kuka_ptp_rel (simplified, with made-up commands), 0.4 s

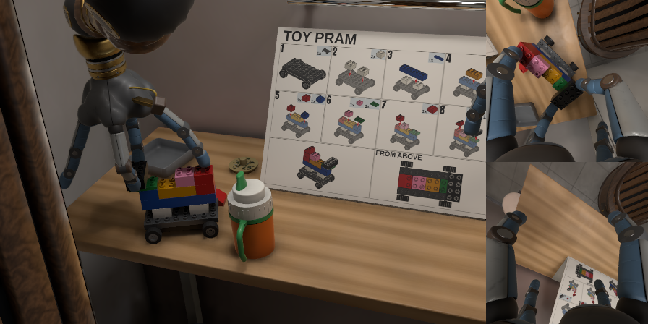R joints 70 38 -90 97 38 -95 -66, 603 -336 220, 0 0 -100, 0 100 0, 195, tips 0 -110 179, 109 0 179, 0 109 179, -109 0 179. L joints -79 48 138 115 -27 -78 -22, 384 265 123, 4 -4 -100, -76 -65 0, 57, tips 0 37 178, 116 0 177, 0 -40 178, -123 0 175. Torso joints 627. Base. Camera -314 -594 716, 66 58 -48, 62 -78 -10

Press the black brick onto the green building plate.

L: PTP_REL {A1 0.08, A2 -0.16, A3 0.10, A4 -0.43, A5 0.11, A6 0.30, A7 0.02}
L: GRIP(42.0)
